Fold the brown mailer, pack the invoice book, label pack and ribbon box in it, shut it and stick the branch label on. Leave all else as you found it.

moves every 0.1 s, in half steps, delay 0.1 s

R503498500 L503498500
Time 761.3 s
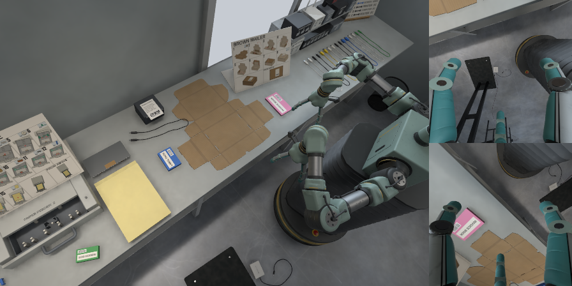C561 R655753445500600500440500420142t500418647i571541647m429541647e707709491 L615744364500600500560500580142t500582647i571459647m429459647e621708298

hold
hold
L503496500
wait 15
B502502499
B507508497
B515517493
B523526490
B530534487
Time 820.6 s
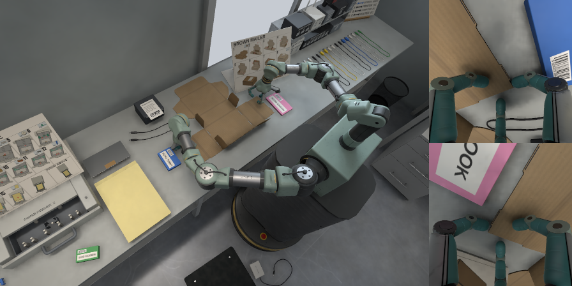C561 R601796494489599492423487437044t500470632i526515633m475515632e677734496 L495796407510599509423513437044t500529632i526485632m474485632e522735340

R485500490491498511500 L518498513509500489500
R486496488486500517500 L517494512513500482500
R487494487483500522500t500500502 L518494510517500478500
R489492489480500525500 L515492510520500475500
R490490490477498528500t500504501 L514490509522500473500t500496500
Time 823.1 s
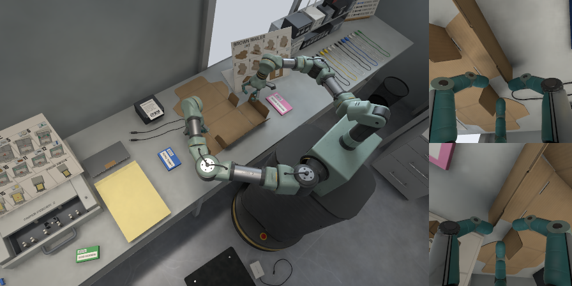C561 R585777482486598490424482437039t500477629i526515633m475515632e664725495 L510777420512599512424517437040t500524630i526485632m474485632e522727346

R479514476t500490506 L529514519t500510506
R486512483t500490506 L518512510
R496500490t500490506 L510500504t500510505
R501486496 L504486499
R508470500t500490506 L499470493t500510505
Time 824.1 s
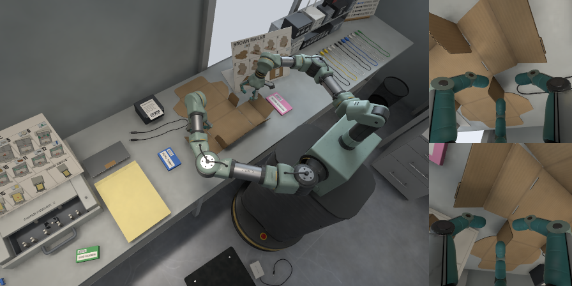C561 R582772479486598489424483437048t500464636i526515633m475515632e660721493 L513772423513598512424517437047t500535635i526485632m474485632e522724348

hold
Rt500502499
hold
L504496499
R504496499
R506496497
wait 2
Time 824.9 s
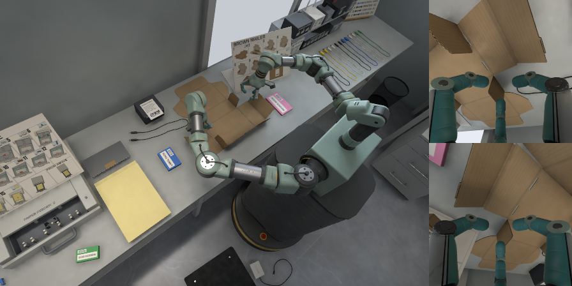C561 R583771479486598489424483437044t500470633i526515633m475515632e661721494 L513772423513598512424517437044t500530633i526485632m474485632e522724348

hold
R469480502510500499500 L547480502496500504500
R433468506523500497500 L593466507490500510500
R401478510533502496500 L634468520487502515500
R390502513535502496500 L650486530486502517500
R399522514531502498500 L649516542486500517500
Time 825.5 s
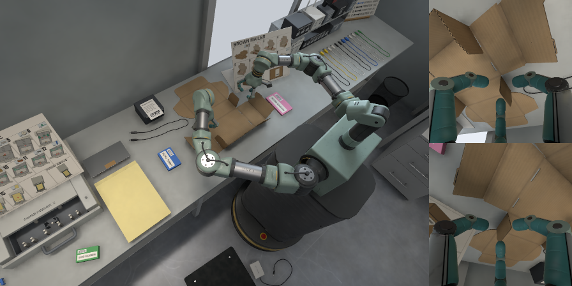C561 R577769480487599495424487436044t500470633i526515633m475515632e653717490 L520769423511599509424514436044t500530633i526485632m474485632e522722349

R418526513527502499500 L641546547487500515500
R448518509 L613584541490500513500
R474508505 L580612534
L549616522
L531602515500500500500
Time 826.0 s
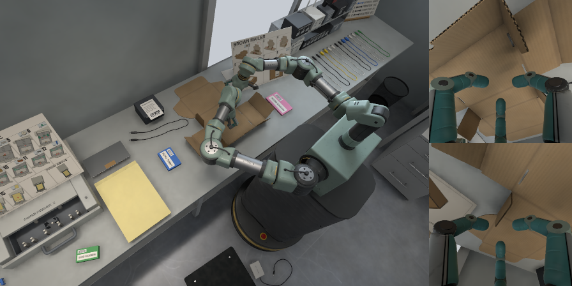C561 R560772483489599513423500436044t500470633i526515633m475515632e638715481 L546778431500600500423500436044t500530633i526485632m474485632e526727364

L517580509
L508560503
L504542501
L501530499
L501524499
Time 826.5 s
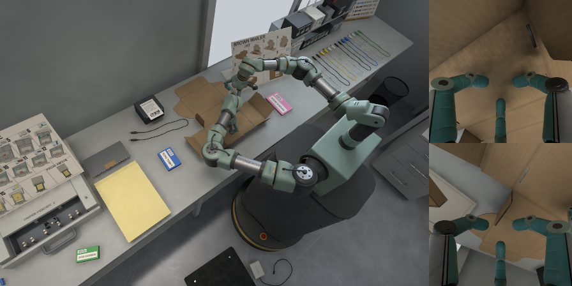C561 R560773483489598513423500436044t500470633i526515633m475515632e637716481 L550794433500600500423500436044t500530633i526485632m474485632e529737366

L501522499
L501520499
L501522499m500500501
L501522499i499500501
L501522499i499499502
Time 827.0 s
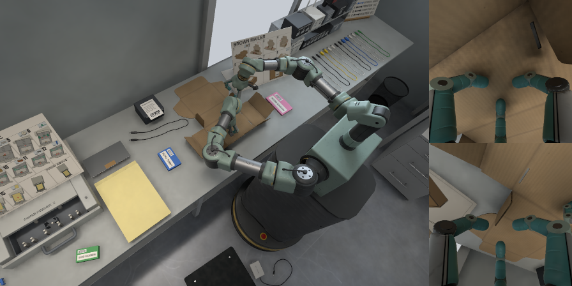C561 R560772483489598513423500436044t500470633i526515633m475515632e637716481 L550797433500600500423500436044t500530632i527485631m474485631e529739366

Li499499503
Lt500499502m500499502
Lt500499503m500499503
Li499499504
hold
Lm500499503
R499500501 Lt500500503i498499504m500499503
Li498498504
R499502501
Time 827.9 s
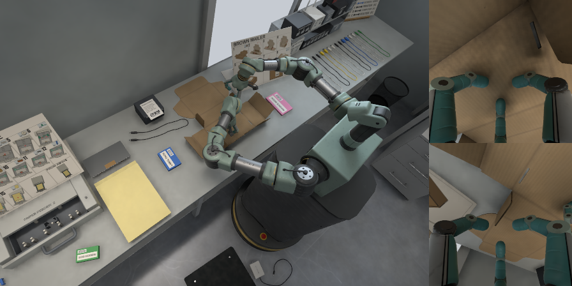C561 R560772483489598513423500436044t500470633i526515633m475515632e637716481 L550796433500600501423500436044t500530632i527486632m474485632e529739366

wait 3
Lm499498503
hold
R500510500 Li498497504
R501530501
R501550501
